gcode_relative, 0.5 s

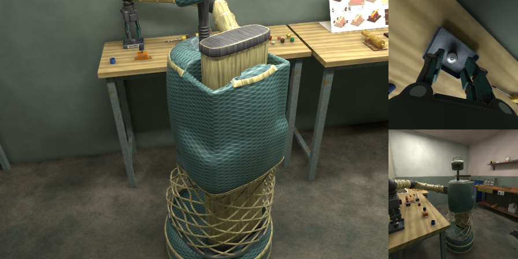R 871 -77 915, 0 0 -100, -15 -99 0, 48. Base. Camera -1001 741 1631, 69 -44 -57, -57 -82 -6

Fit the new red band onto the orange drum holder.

G91 G1 X-91.7 Y-54.7 Z9.4 A-0.1 B-0.3 C4.8 S47.9
